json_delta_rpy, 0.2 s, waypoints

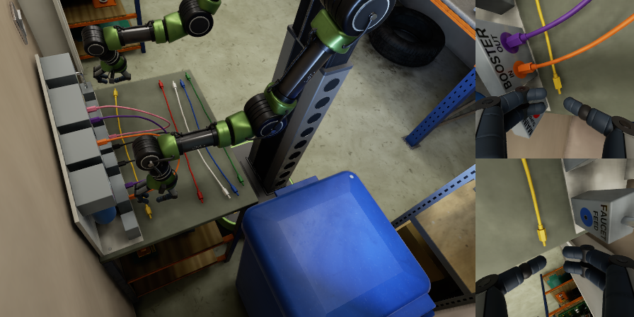R 555 -337 72, 20 -26 -94, 94 -23 27, 22, tips 0 -20 130, 12 19 131, -12 19 131. L 569 209 70, 36 3 -93, -88 33 -33, 23, tips 0 21 130, 12 -19 131, -12 -19 131. Base. Camera 640 678 1084, -33 -42 -84, -89 43 14

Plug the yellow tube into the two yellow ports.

{"right": {"position": {"x": -0.2, "y": 0.2, "z": 0.1}, "thumb": {"thumb_x": 0.0, "thumb_y": -0.2, "thumb_z": 0.1}, "index": {"index_x": 0.0, "index_y": 0.1, "index_z": -0.1}, "middle": {"middle_x": 0.0, "middle_y": 0.1, "middle_z": -0.1}}, "left": {"position": {"x": 3.8, "y": -4.4, "z": -1.7}, "rotation": {"roll": 0.1, "pitch": -1.1, "yaw": -13.0}, "thumb": {"thumb_x": 0.0, "thumb_y": -0.5, "thumb_z": -0.3}, "index": {"index_x": 0.0, "index_y": -0.1, "index_z": -0.1}, "middle": {"middle_x": 0.0, "middle_y": 0.1, "middle_z": 0.1}}, "base": {"forward": 0.0, "left": -0.1, "turn_left": 0.0}}
